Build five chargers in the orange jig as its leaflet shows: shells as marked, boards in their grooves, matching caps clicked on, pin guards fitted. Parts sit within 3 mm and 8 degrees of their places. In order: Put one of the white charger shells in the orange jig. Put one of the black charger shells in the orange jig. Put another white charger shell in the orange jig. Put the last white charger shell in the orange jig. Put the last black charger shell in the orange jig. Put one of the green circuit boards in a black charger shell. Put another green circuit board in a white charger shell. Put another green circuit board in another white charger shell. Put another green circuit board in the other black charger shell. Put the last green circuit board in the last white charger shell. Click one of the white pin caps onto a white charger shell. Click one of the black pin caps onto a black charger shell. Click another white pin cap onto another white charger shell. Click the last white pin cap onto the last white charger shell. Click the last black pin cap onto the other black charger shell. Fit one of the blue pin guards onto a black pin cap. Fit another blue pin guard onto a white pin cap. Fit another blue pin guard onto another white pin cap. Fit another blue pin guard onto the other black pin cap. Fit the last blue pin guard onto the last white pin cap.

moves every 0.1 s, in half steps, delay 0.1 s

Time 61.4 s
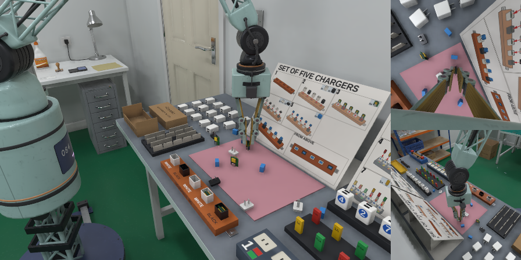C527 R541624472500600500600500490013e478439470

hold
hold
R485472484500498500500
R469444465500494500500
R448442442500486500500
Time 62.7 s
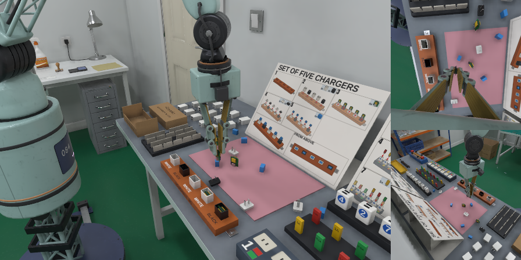C527 R509611435502600501596498530013e459420446

R428496417497472503500
R440504430497480503500
R454514449497488503500
R476514474497494505500
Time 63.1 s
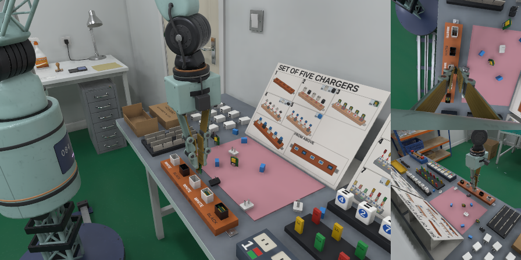C527 R495611419502600501589498546013e452417433

R491506492
hold
R502500499
hold
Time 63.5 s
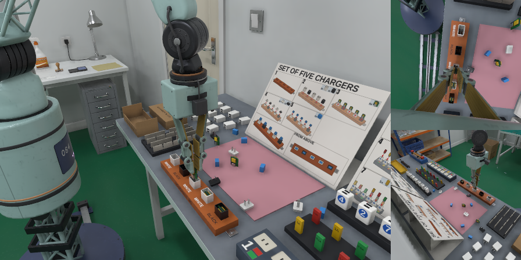C527 R493612417500600500588500548013e452418431

hold
R500502500
R500506500
R500516500
R500522500
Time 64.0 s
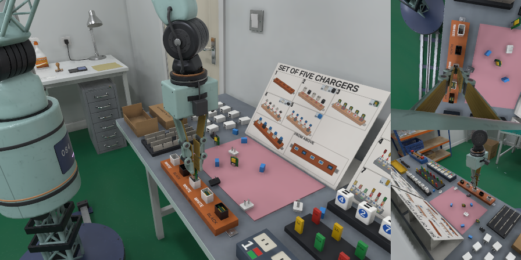C527 R493612417500600500588500548013e452418431

hold
R500504500499500498500
hold
hold
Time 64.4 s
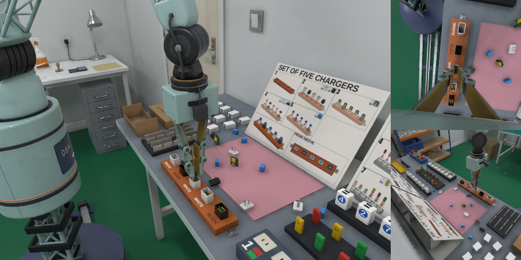C527 R493615417500600500588500548013e455420430

R500514500
R500526500
R502522499
R500506500
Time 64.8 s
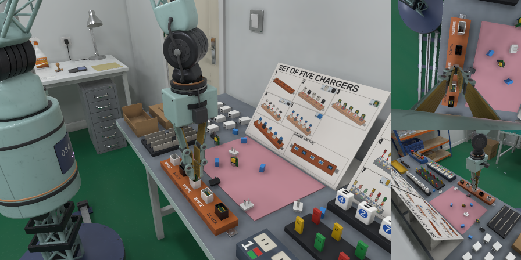C527 R493618417500600500588500548013e457422429

hold
hold
R500500500500500500511
hold
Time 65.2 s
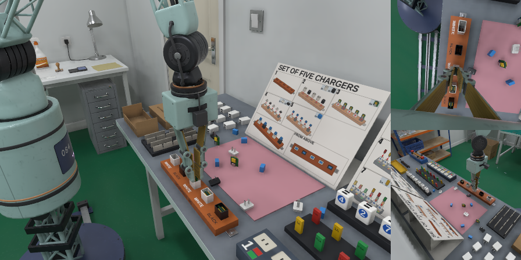C527 R493619417500600500588500548013e457423429

hold
hold
hold
hold
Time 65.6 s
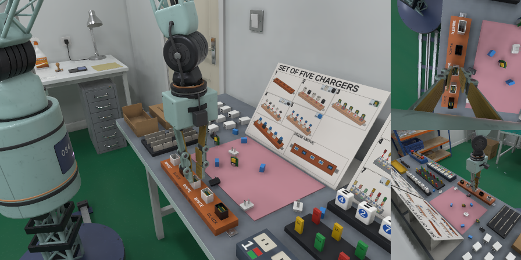C527 R493619417500600500588500548024e457423429

R520476517500492500504
R542456538500484500500
R563458559501478502500
R576478568501476502500
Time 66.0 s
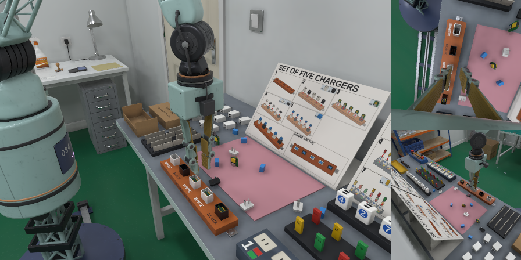C527 R499613422501600500584500554028e456420433

R584486574500474500500
R581490577502474499500
R580506575502474499500
R574528568501474498500
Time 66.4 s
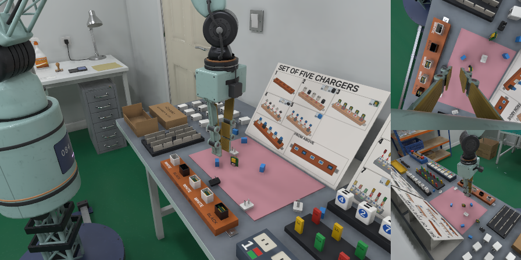C527 R516610438499600499572501569028e460421446

R551546548503478497500
R524556524503484497500
R509540508
hold
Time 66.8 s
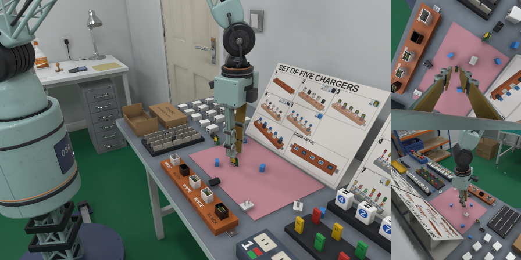C527 R525620446498600499562502579028e470430453

hold
hold
hold
hold
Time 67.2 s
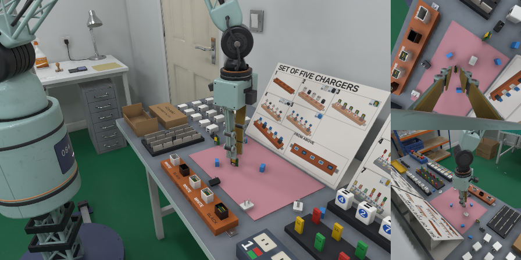C527 R525620447500600500562500579028e471431453

R500510500
R500518500500498500500
R500520500
R500514500
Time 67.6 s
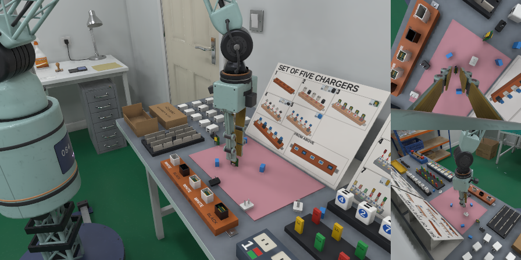C527 R525623446500600500561500579028e472433452

hold
hold
R498498501500500500472
hold
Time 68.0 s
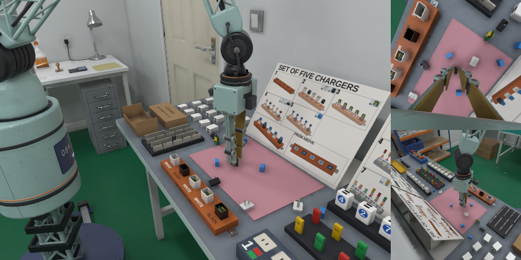C527 R525624446500600500561500579028e473434452

R500500500
hold
hold
hold
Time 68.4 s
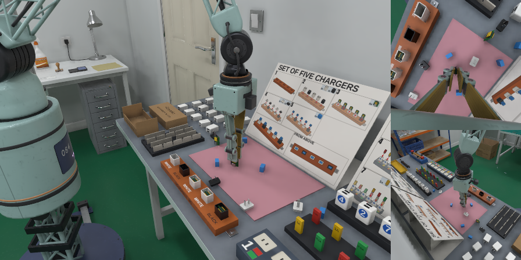C527 R525624446500600500561500579013e473434452

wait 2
R493462498500508500500
R481428493500516500500
R449420483500520500500
R424444474501524502500
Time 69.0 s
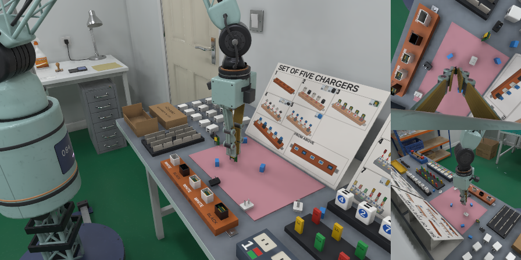C527 R523616446500600500566500576013e468428452

R403472468501526502500
R396490464501526504500
R393506462499528504500
R394510464500526506500
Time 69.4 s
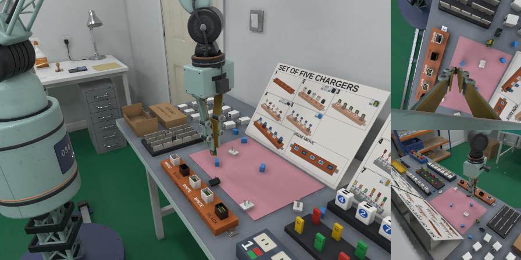C527 R505608439502600500578498562013e455417447

R413516471499520504500
R438522479499516504500
R466518491
hold
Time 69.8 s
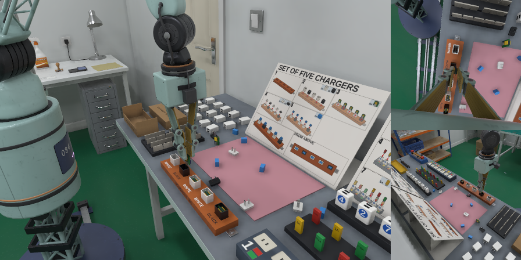C527 R486611432501600501587498549013e451414441

hold
R500500500
hold
R500502500
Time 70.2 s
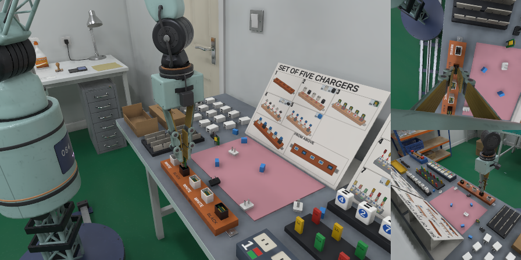C527 R485612432500600500588500548013e451415441

R500506500
R500516500
R500520500
R502514499
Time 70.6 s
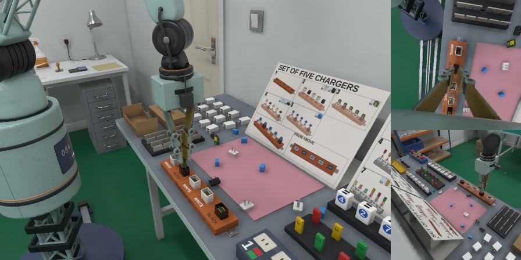C527 R485614432500600500588500548013e453416440

hold
hold
R500514500
R500526500
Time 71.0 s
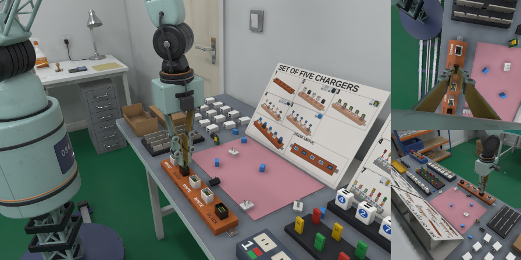C527 R485616432500600500588500548013e454417440

R500522500
hold
hold
hold
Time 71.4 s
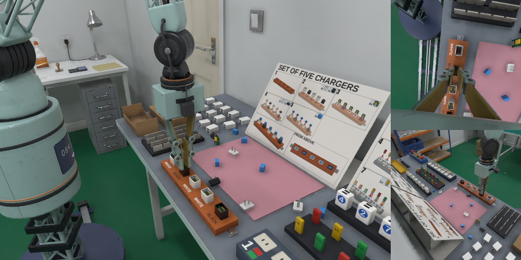C527 R485619432500600500588500548013e457420439

R500500500500500500511
hold
hold
hold
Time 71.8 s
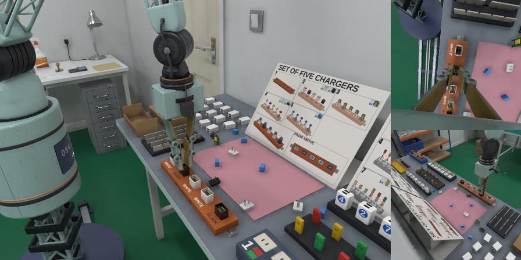C527 R485619432500600500588500548024e457420439

hold
hold
R514480525498498501504
R528464554496498499500
R542466581493496496500
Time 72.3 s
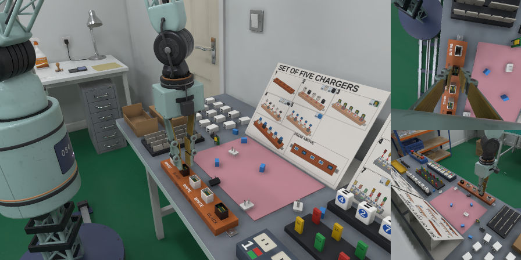C527 R486618434500600500588500548024e457419441

R551486591491494496500
R556496600491494496500
R554498601493494496500
R552498600494494495500
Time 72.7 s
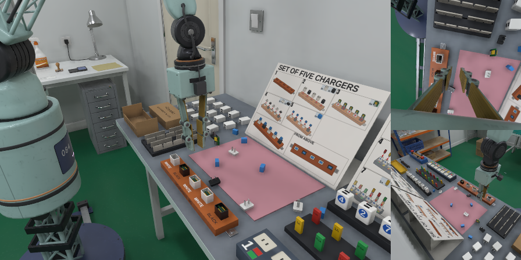C527 R496613453502600493586502551028e457417461

R552502601494494495500
R552506601494494493500
R551516596494494493500
R537536570496494495500
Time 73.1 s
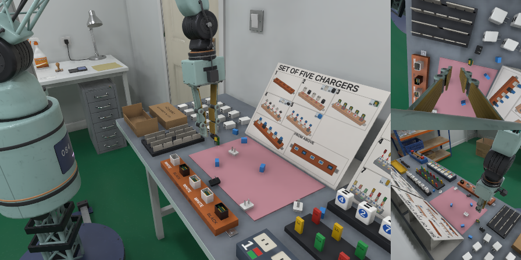C527 R507613475505599487584503555028e459420480

R523548543498494494500
R511534518
hold
hold
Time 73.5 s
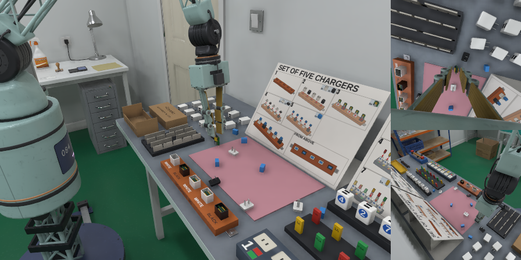C527 R512621486508598483582503557028e465427491

R498500499502500499500
hold
hold
R503488495505500503500
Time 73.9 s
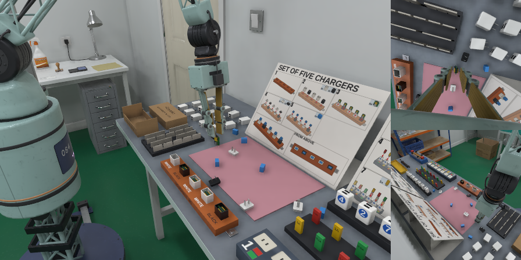C527 R512621486509598484582502557028e465427490

R505478494510500505500
R504482493515502508500
R504504493517502510500
R506522492520500511500
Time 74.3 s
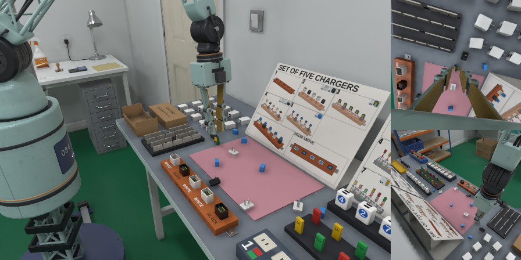C527 R513618485505599490582502557028e464425486

R507520496517500508500
R504510499
hold
hold
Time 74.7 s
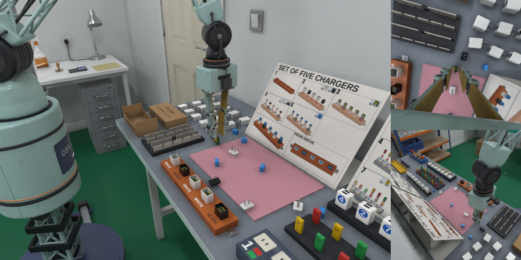C527 R514621484500600500582501557028e468428479

R498496501
R497474503493500496500
R494450508483500492500
R495466510480500489500
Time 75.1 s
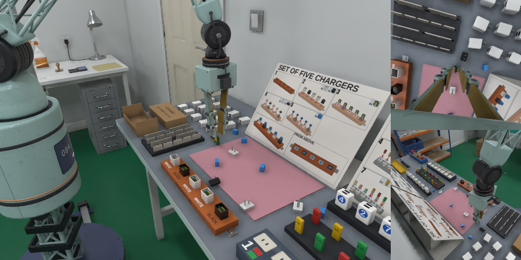C527 R514619484501600498582500557028e466426480

R497512505483500490500
R501546504486500494500
R499534504
R499512502
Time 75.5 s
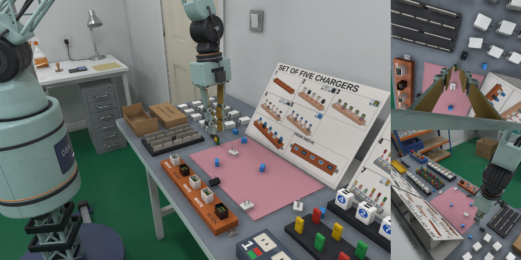C527 R513619485507599487582501557028e464426488

R499500498498500499500
R500500500
hold
hold
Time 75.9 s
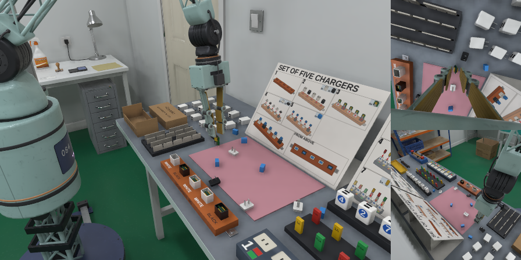C527 R513621485508599485582502557028e465427490

R502508499497502503500
R502516499492504507500
R502520501492504507500
R502514499
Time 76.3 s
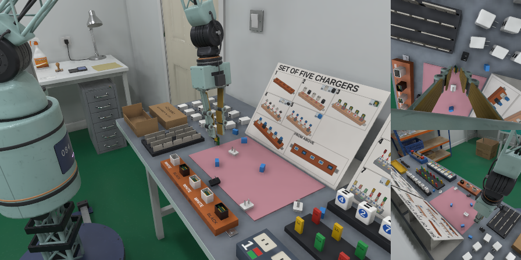C527 R513622485506598482583505556028e467429491

R501506498
hold
R500502500
R498500501500500500472
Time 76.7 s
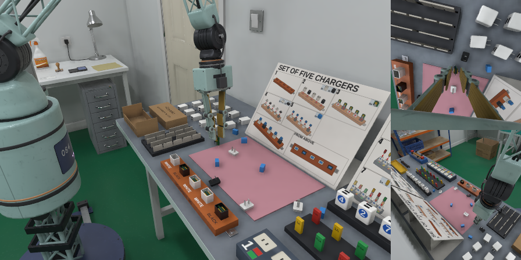C527 R513624485504598480583507555028e469431493

hold
R500500500
hold
hold
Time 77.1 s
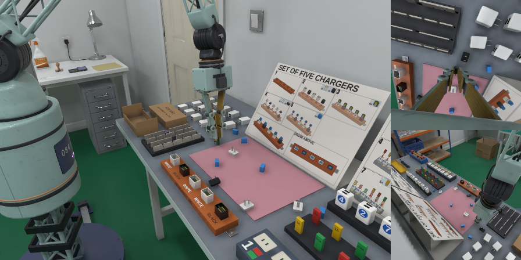C527 R513624485504598480583508555013e469431493

hold
hold
hold
R496464495502500501500
R487428485506502500500
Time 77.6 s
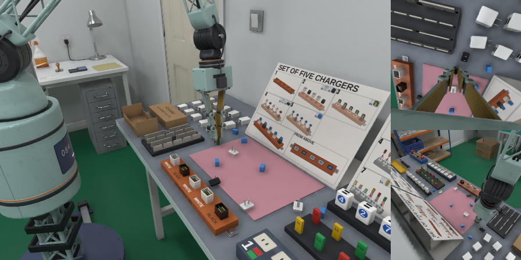C527 R513624485504598480583508555013e469431493

R463416465511504501500
R445436445511506503500
R431464428510506505500
R423484422510506505500
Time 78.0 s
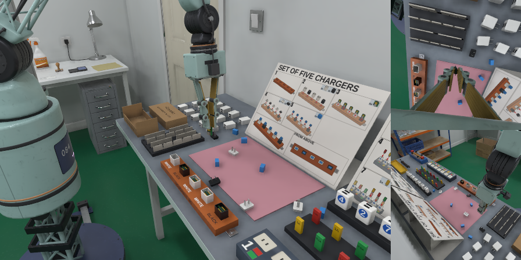C527 R505608476504599487585504553013e457418483

R420496419510506505500
R418496420510506505500
R421500421509504504500
R424508424507504504500
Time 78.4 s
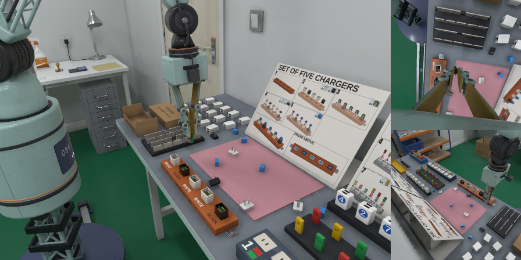C527 R488607459502600495587500550013e450411466

R439520441506504505500
R459528460504504505500
R482524480501502504500
hold
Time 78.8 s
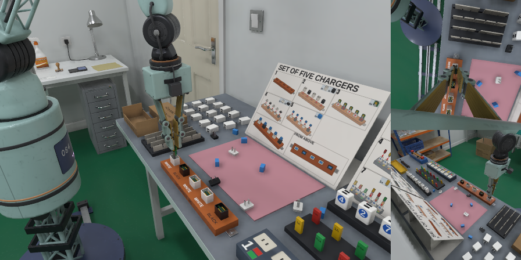C527 R477612448500600500588500548013e449412452

hold
hold
R500502500
R500504500
